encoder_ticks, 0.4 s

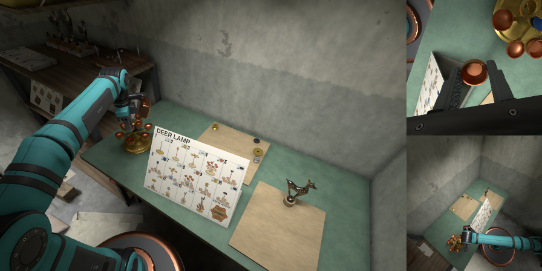R joints -12 -15 107 0 88 77, 491 87 246, 0 -1 -100, 91 41 0, 35. Camera -76 -372 805, 72 16 -67, 24 -97 2
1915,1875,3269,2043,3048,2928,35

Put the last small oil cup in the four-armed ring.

1836,1967,3224,2048,2999,3008,24
